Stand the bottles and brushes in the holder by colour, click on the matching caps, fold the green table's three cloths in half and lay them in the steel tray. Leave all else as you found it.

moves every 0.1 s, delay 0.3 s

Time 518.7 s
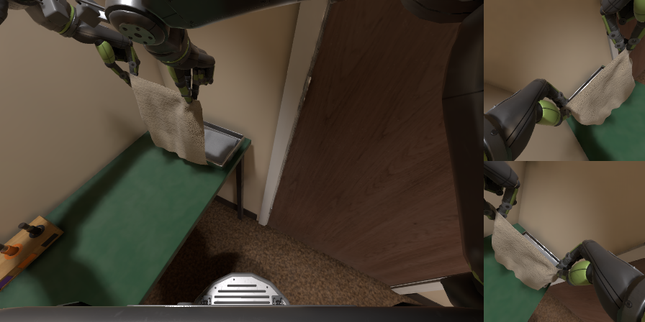C552 R469568349493600502526500596000t516540625i524551626m508548626r490543556l478542551e536500293 L428566371501600500434500425000t515459624i525450626m506448625r490457556l478458551e386536286 E500552

hold
hold
hold
hold
hold
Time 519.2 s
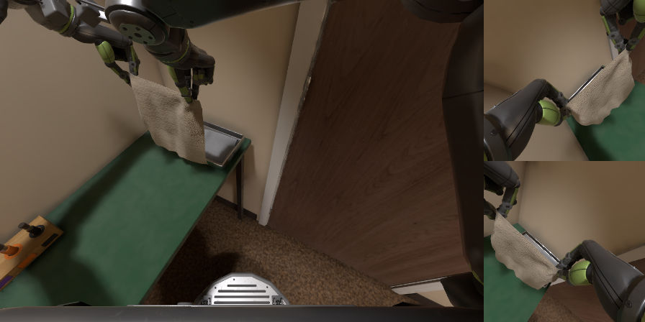C552 R469568349493600502526500597000t516540625i524551626m508548626r490543556l478542551e536500293 L428566371501600500434500425000t515459624i525450626m506448625r490457556l478458551e386536286 E500552

hold
R502502499 L502501499
R502505499500501500500e501507506 L502504500
R502508500e501510509 L502507501
R502510501e501510509 L502510501
R502510501e501510508 L502511501
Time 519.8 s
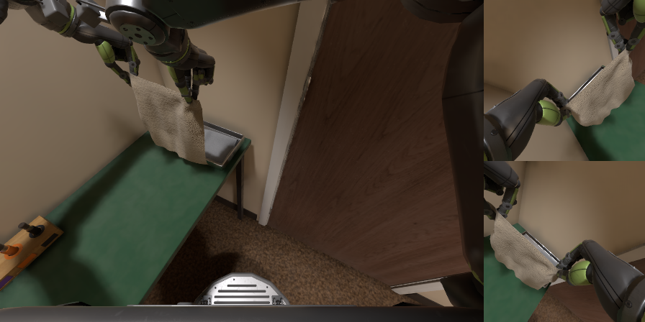C552 R470569349493600502526500597000t516540625i524551626m508548626r490543556l478542551e536500294 L428567371501600500434500425000t515459624i525450626m506448625r490457556l478458551e386536286 E500552

R503510501e501510508 L502510501501500501500
R503509502501501500500e501510508 L503508502
R504508504e502511509 L504507504500500500500
R505508505e503511509 L504508506
R505508506e503511509 L505507506
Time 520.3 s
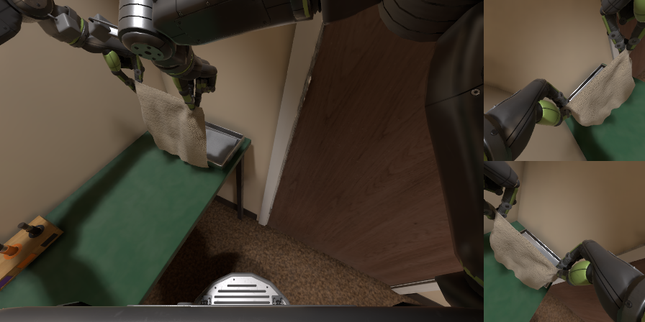C552 R470574350493600501527500596000t516540625i524551626m508548626r490543556l478542551e538505298 L428572372500600500433500425000t515459624i525450626m506448625r490457556l478458551e385538286 E500552

R505506507e503511508 L505506506
R506504507e504511508 L505505507
R506504507e505511507 L506503508
R506503508e504511507 L507502508
R506503509e504511507 L506503508
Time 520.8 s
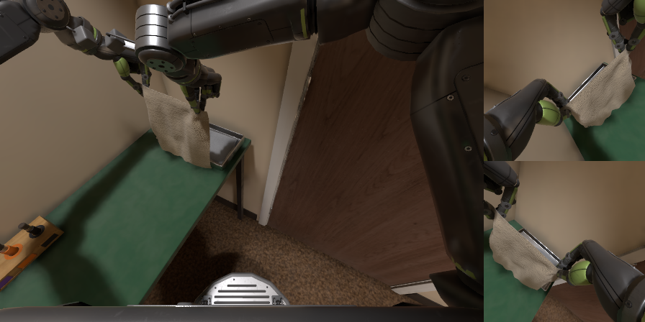C552 R472579354493600502528500596000t516540625i524551626m508548626r490543556l478542551e540510302 L430577376500600500433500425000t515459624i525450626m506448625r490457556l478458551e388539289 E500552

R507502509e504511507 L506503509
R507503508e504511506 L506503508
R506503508e504511506 L506502508
R506503508e503511506 L506502508
R506503509e504512506 L506502508
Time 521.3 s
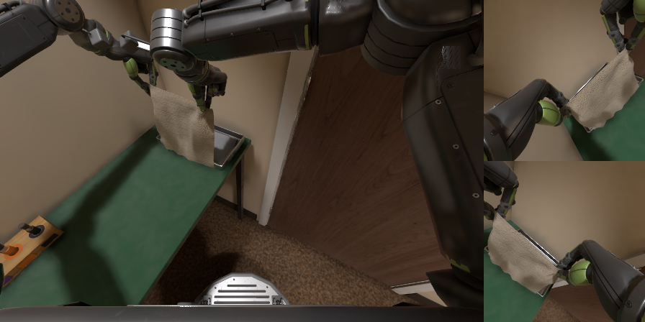C552 R475581359493600502528500596000t516540625i524551626m508548626r490543556l478542551e543516306 L433580381500600500433500425000t515459624i525450626m506448625r490457556l478458551e392540294 E500552

R506504508e503512506 L506503508
R506503508e503511505 L506503508
R506503508e503512505 L506503508
R506503508e503513505 L506503508
R506502507e502510504 L506502507
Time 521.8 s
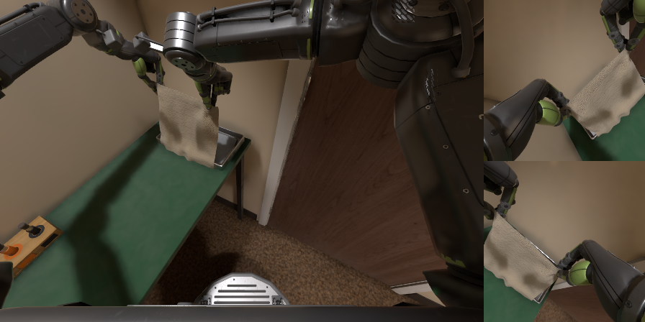C552 R477584364493600502528500596000t516540625i524551626m508548626r490543556l478542551e545521309 L436582387500600500433500425000t515459624i525450626m506448625r490457556l478458551e397541298 E500552

R506502506e502510504 L505502506
R504501504e502510503 L504501504
R503501502e501509503 L502500502
R502500501 L502499500
hold
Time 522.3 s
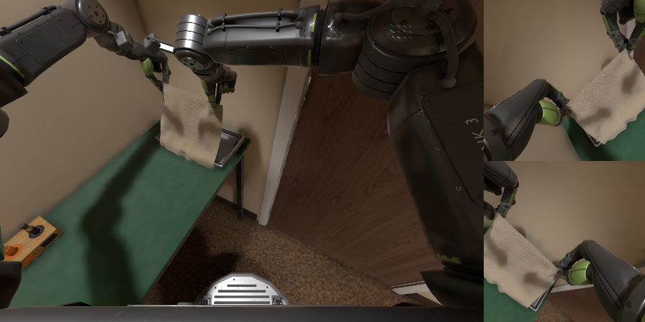C552 R480586369493600502528500596000t516540625i524551626m508548626r490543556l478542551e547527311 L438584391500600500433500425000t515459624i525450626m506448625r490457556l478458551e402542302 E500552

hold
hold
hold
hold
hold
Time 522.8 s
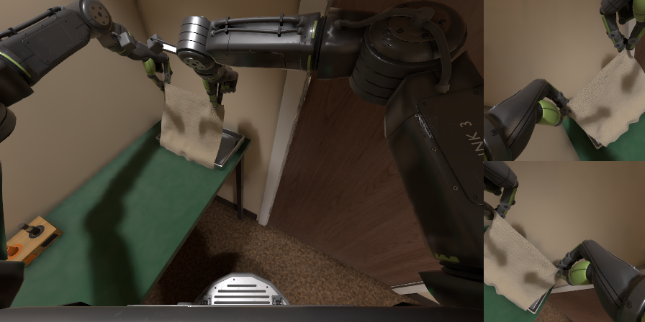C552 R480587370493600502528500596000t516540625i524551626m508548626r490543556l478542551e548529312 L439585392500600500433500425000t515459624i525450626m506448625r490457556l478458551e403543303 E500552

R502501501500499500500 L502500501501500500500
R503503503501499499500e499510503 L503503504
R506505507e501514504 L505505506501500499500
R507506509502500499500e501512503 L506506508502500499500
R507506509 L506507509503500500500
R506506509502499499500 L506508508502500499500
R506507508503499499500 L505507508502500499500
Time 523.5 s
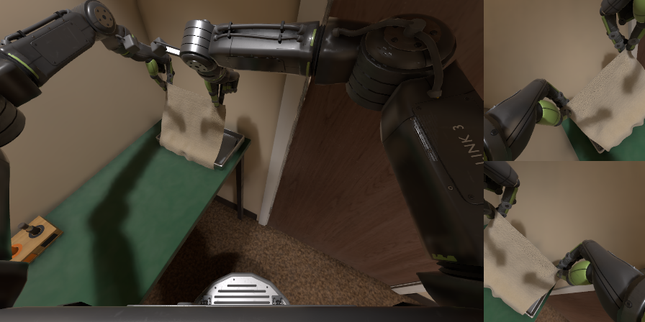C552 R482589373494600503527498596000t516540625i524551626m508548626r490543556l478542551e548532313 L440586395501600502433502425000t515459624i525450626m506448625r490457556l478458551e405544304 E500552

R506509507503500499500 L505508507503500499500
R506509507503500499500 L505509506503500499500
R505510506503500498500 L505510506503500499500
R505510506503500498500 L505510505503500499500
R505510506503500499500 L504510505503500498500
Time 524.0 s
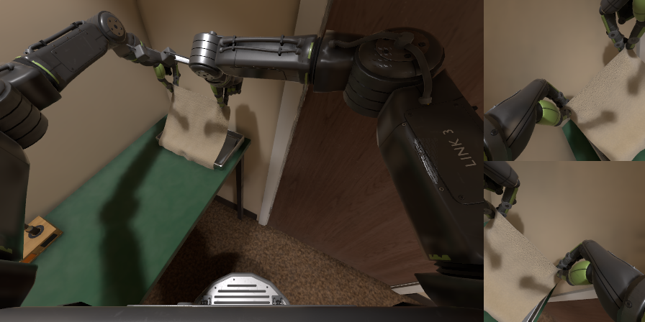C552 R484593378496600508526494596000t516540625i524551626m508548626r490543556l478542551e549535314 L442591400503600506433507426000t515459624i525450626m506448625r490457556l478458551e409547307 E500552

R505509505503500499500 L504509504503500499500
R504508504502500499500 L504507504503500499500
R503505503e498511502 L503505502
R503503502501500500500e500511502 L502503501
Re500506501 L502500500501499500500
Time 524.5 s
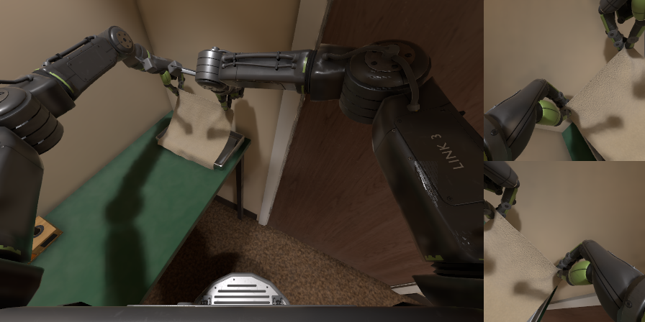C552 R487599382499599513526488596000t516540625i524551626m508548626r490543556l478542551e549539315 L445597404505599511434512426000t515459624i525450626m506448625r490457556l478458551e411552308 E500552

R501499499501500500500
R501498498
hold
hold
hold
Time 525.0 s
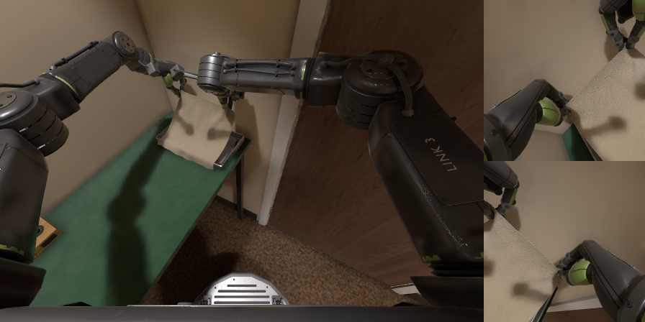C552 R487601383500599514526487596000t516540625i524551626m508548626r490543556l478542551e549542315 L445599405506599513434513426000t515459624i525450626m506448625r490457556l478458551e412554309 E500552

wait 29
R501498499 L501498498
R501496499501500499500 L501496499501501499500
R501495499 L502495499
R502495499501500499500 L502495498501500499500
R502494499 L501494498
R502494499502501500500 L501493499501500499500
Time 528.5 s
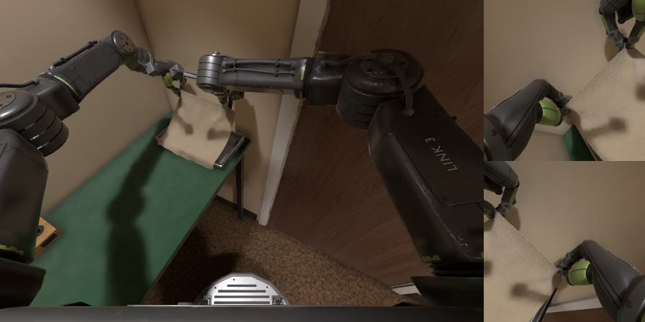C552 R487600383500599515526486596000t516540625i524551626m508548626r490543556l478542551e549542315 L445598406507599513434515427000t515459624i525450626m506448625r490457556l478458551e412554309 E500552

R502494500502501500500 L502493499502500499500
R502494500502500499500 L502494499
R502494499 L501494499501500500500
R501496499 L502495499501500499500
R502496499501500500500 L502496499
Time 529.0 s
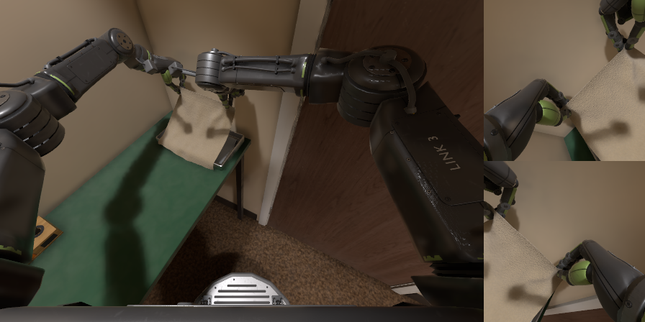C552 R487598384501599517526483595000t516540625i524551626m508548626r490543556l478542551e549541315 L445596406508598516434517427000t515459624i525450626m506448625r490457556l478458551e411553308 E500552

R501497499 L501497498501500500500
L501497498
hold
hold
hold
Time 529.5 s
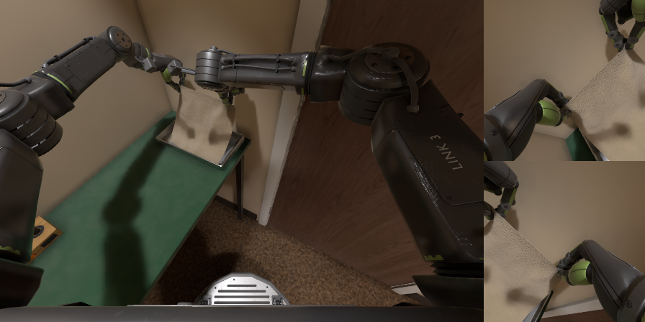C552 R488596384502598519526481595000t516540625i524551626m508548626r490543556l478542551e549540315 L446595406509598517434519427000t515459624i525450626m506448625r490457556l478458551e411553308 E500552

hold
hold
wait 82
R501501499 L501502498499500500500
R501505499499500500500 L501505498498500501500
R501510499497500501500 L501509498498500502500
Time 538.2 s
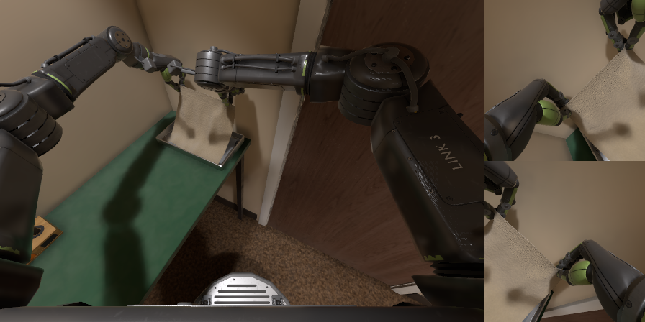C552 R487596384502598519526481595000t516540625i524551626m508548626r490543556l478542551e549540315 L446594406509598517434519427000t515459624i525450626m506448625r490457556l478458551e411553308 E500552

R501512498497500502500 L501511498497500502500
R501512498497500502500 L500512497497500502500
R500512498496500502500 L500512497497500502500
R499512498496500502500 L500512497496500502500
R499512498496500502500 L500511497496500502500
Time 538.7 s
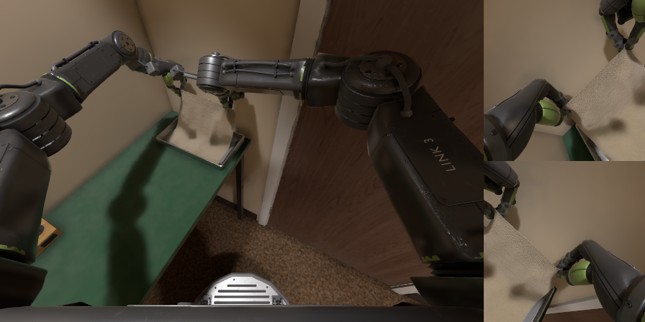C552 R487601383500599515526486595000t516540625i524551626m508548626r490543556l478542551e548542315 L445599406507599513434514426000t515459624i525450626m506448625r490457556l478458551e413554309 E500552

R499511496496500503500e499513501 L499511496496500502500
R498510493496500503500e501516501 L499510495496500503500
R498508492496500502500 L499510493496500503500
R497508492496500502500 L497509492496500503500
R496507490 L496508490
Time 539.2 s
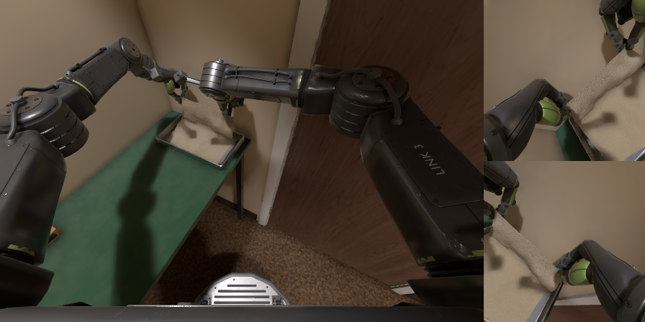C552 R486608382496600507527495596000t516540625i524551626m508548626r490543556l478542551e548547315 L444607405503600505433506426000t515459624i525450626m506448625r490457556l478458551e418556311 E500552

R495506489 L495506489499500501500e488500496
R495505488 L494506488
R495504488e497507500 L495505488
R495506489e499511499 L496506488
R495507489e496512500 L496506488
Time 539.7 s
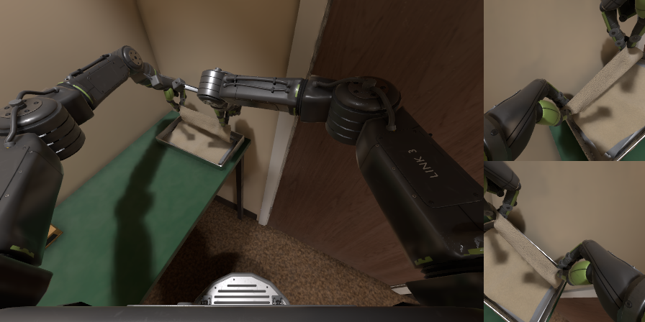C552 R483613377494600502527500596000t516541625i524551626m508548626r490543556l478542551e548552316 L442612401500600500433500426000t515459624i525450626m506448625r490457556l478458551e417558310 E500552

R496507489e498513499 L496506489
R496506490e498511499 L496506489
R497507491e497510499 L497506490
R497508491e497511499 L497507491
R497503494e496510499 L498502494
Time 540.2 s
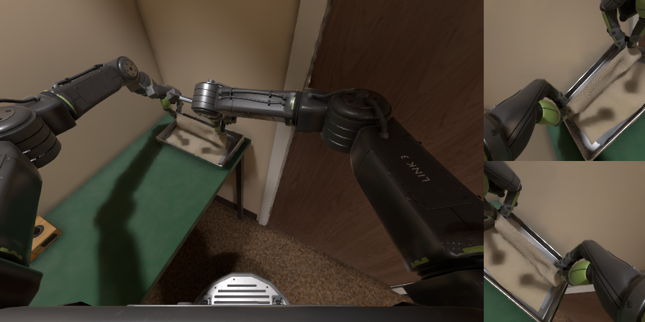C552 R480617372494600502527499596000t516541625i524551626m508548626r490543556l478542551e548557316 L439616396500600500433500425000t515459624i525450626m506448625r490457556l478458551e407559306 E500552

R499502495e497509499 L499503495
R500500497e499505499 L500500497
hold
hold
hold
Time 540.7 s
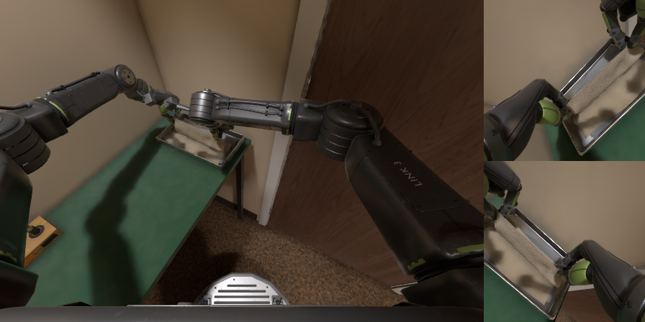C552 R478620369494600502527499596000t516541625i524551626m508548626r490543556l478542551e547562315 L437620392500600500433500426000t515459624i525450626m506448625r490457556l478458551e403560303 E500552

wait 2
R502495500 L501495499500500499500
R502491502501500500500 L502491500501500499500
R503488503502500499500 L502487502502499499500
R503485503503500499500 L503485502503499499500
R504484504503500499500 L503485503504500498500
R505485506504500498500 L504485505504500498500
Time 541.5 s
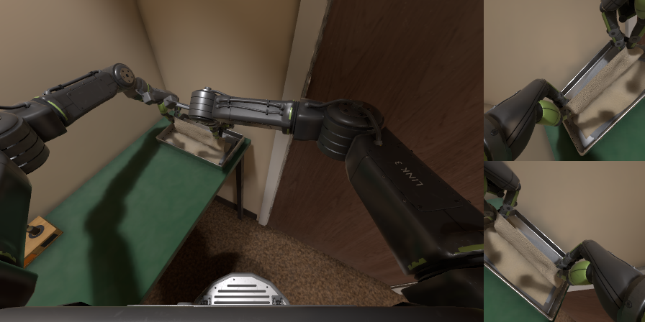C552 R479618369494600503527499596000t516541625i524551626m508548626r490543556l478542551e547561315 L437618393501600501433501426000t515459624i525450626m506448625r490457556l478458551e403559303 E500552

R506487508504500498500 L505487507505500498500
R506488508504500498500 L506488507505500497500
R506489508505500497500 L506490507505500497500
R507491508505500497500 L506492507505500498500
R507494508505500498500 L506495507505500498500
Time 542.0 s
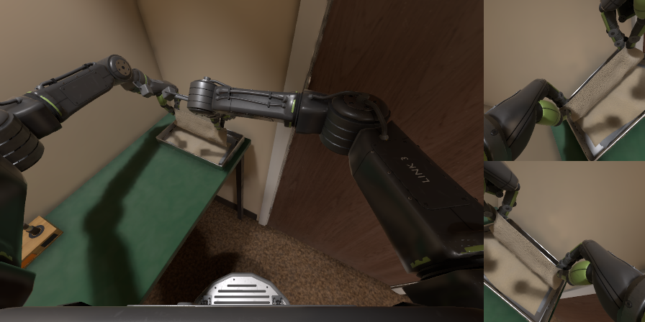C552 R481611373497600509527492596000t516541625i524551626m508548626r490543556l478542551e548558316 L439611396504600508434509426000t515459624i525450626m506448625r490457556l478458551e402558303 E500552

R507496508506500498500 L506496507505500497500
R507497508506500497500 L506497507506500497500
R506497508505500497500 L506498507506500497500
R506499508506500497500 L506500507505500497500
R506501507506500497500 L505502506505500497500
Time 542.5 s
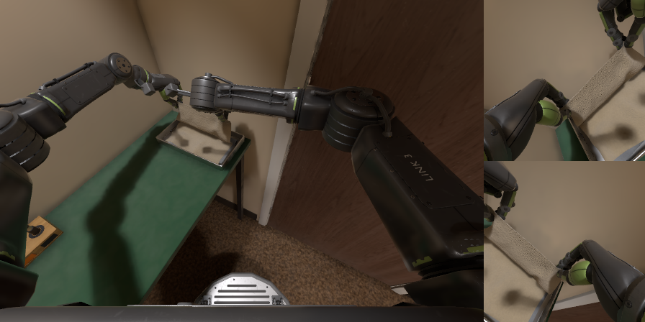C552 R484607379502598519526481595000t516540625i524551626m508548626r490543556l478542551e548556316 L442607401510598517435519427000t515459624i525450626m506448625r490457556l478458551e403559304 E500552

R505503506505500497500 L505502506506500497500
R505504505505500498500e496511500 L505504505505500498500
R503506503504500499500e498515499 L504506503503500499500
R503509502e498513499 L502508501
R502508500e498511499 L501507499501500500500
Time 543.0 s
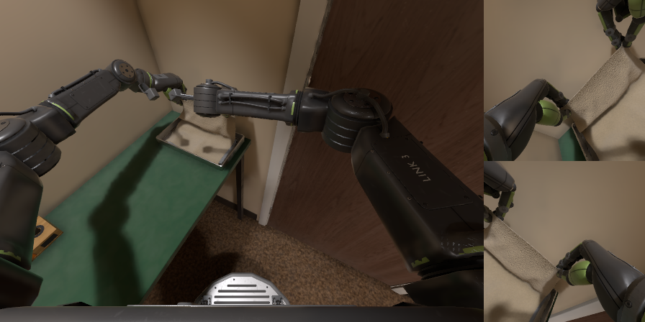C552 R487608384508596529525470592000t516540625i524551626m508548626r490543556l478542551e548557316 L445608406515595527436530430000t515459624i525450626m506448625r490457556l478458551e405564304 E500552

R501505499e497511499 L501504499
Re498507499
L502499498
hold
hold
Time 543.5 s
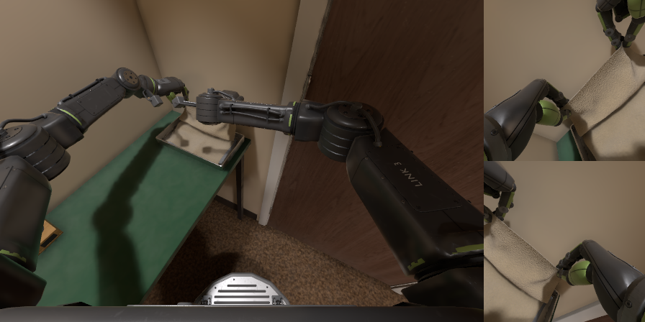C552 R487612385509594532524467591000t516540625i524550626m508548626r490543556l478542551e548563315 L445612408516594530436533431000t515459624i525450626m506448625r490457556l478458551e407567304 E500552

hold
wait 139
R500497497499500500500 L500497497499500501500
R499496495497500501500 L499496495497499502500
R498494492496500502500 L498494493496500502500
R498493490495500503500 L497494492495500502500
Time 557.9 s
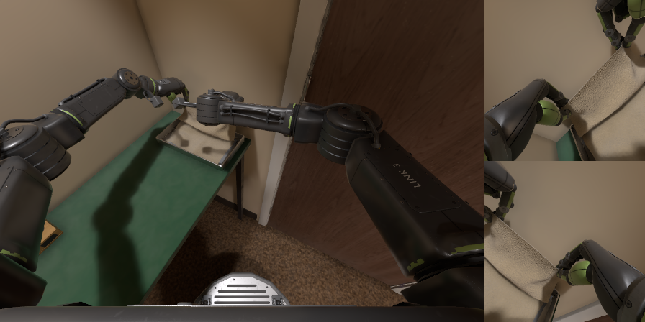C552 R487612385509594532524467591000t516540625i524550626m508548626r490543556l478542551e548564315 L446612408516594530436533430000t515459624i525450626m506448625r490457556l478458551e407567304 E500552

R496494489494500503500 L497494492495500503500e500489501
R496497489494500503500 L497495491495500504500e499488500
R495499488495500503500 L495496490495500503500
R495500488495500503500 L495499488494500503500
R494501488494500503500 L495500488494500503500
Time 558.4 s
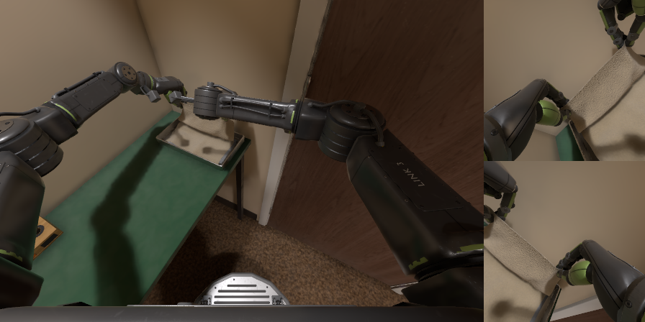C552 R485610381505597524526476594000t516540625i524550626m508548626r490543556l478542551e548562315 L444611404512597523435525428000t515459624i525450626m506448625r490457556l478458551e405563304 E500552

R495501487494500503500 L495500488495500503500
R495504487495500502500 L495502488495500503500
R494507487496500502500 L495504488496500502500
R494508487497500502500 L495506487496500502500
R495508487497500502500 L494507487496500502500
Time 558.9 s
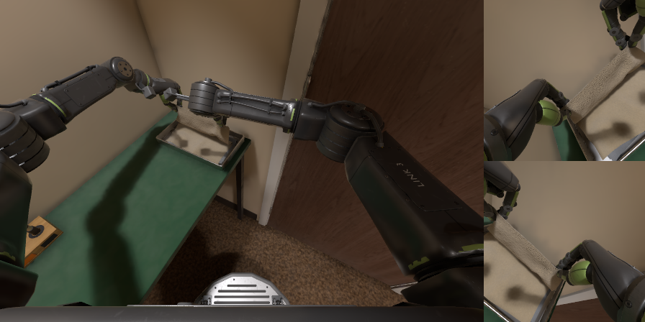C552 R482611375499599513527488596000t516541625i524551626m508548626r490543556l478542551e548563315 L441611399507599513434514426000t515459624i525450626m506448625r490457556l478458551e403559303 E500552

R495508488496500502500 L495507488496500502500
R495509488497500502500 L495508487496500502500
R495511489498500501500 L495508488497500502500
R495512490498500501500 L495510489498500501500
R496512491498500501500e496503499 L496511490498500501500
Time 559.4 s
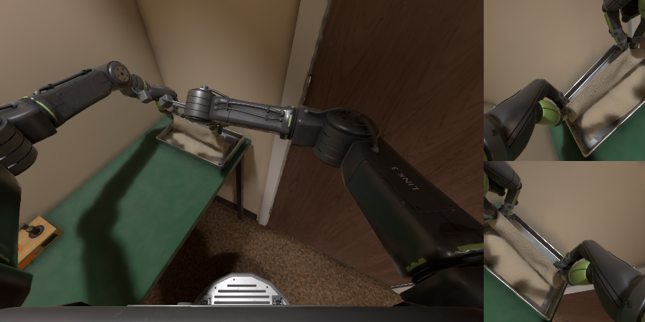C552 R478615368496600506527495596000t516541625i524551626m508548626r490543556l478542551e547566314 L437615392503600505434505425000t515459624i525450626m506448625r490457556l478458551e399558301 E500552

R497512491498500501500e497503499 L496511490
R497512492 L497511491499500501500
R498514493 L497512492e498503498
R499513494 L498511494e499503498
R499511495 L499509495e500504500
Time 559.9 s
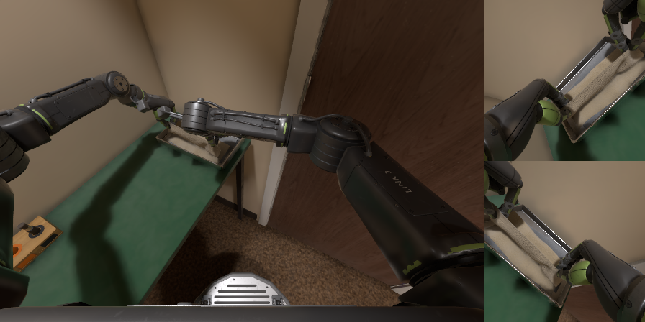C552 R475622363494600502527500596000t516541625i524551626m508548626r490543556l478542551e546569314 L434621387500600501434501425000t515459624i525450626m506448625r490457556l478458551e396560298 E500552

R499508496 L499507496
R500505497 L500505496
hold
Rt500515495
R501499499 L501498499
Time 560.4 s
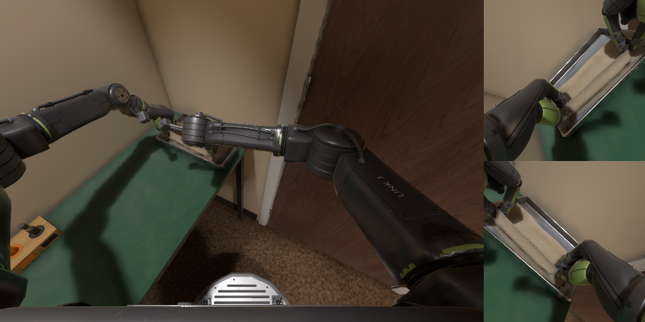C552 R474630360494600502527500596000t516541625i524551626m508548626r490543556l478542551e544574313 L432628384500600500434500425000t515459624i525450626m506448625r490457556l478458551e395562297 E500552

hold
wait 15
R502495500 L502495500
R503490501 L502490501
R503485502 L503486502
R503483503500500501500 L504484503500501500500
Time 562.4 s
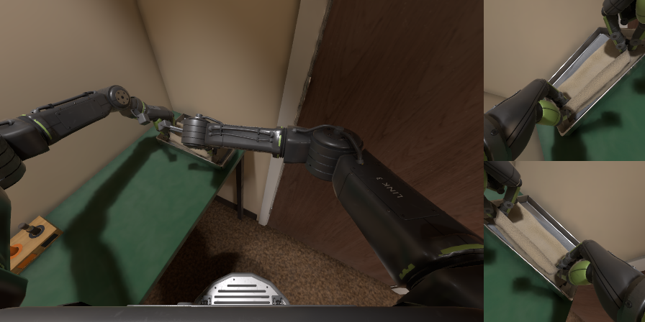C552 R474630360494600502527500596000t516541625i524551626m508549626r490543556l478542551e544574312 L432628384500600500434500425000t515459624i525450626m506448625r490457556l478458551e395562297 E500552

R504482504 L504483504
R504482504 L504483504501500500500
R505483505502500499500 L504484506502500499500
R505483507503500499500 L505484507502500499500
R506484507502500499500 L506485507502500499500
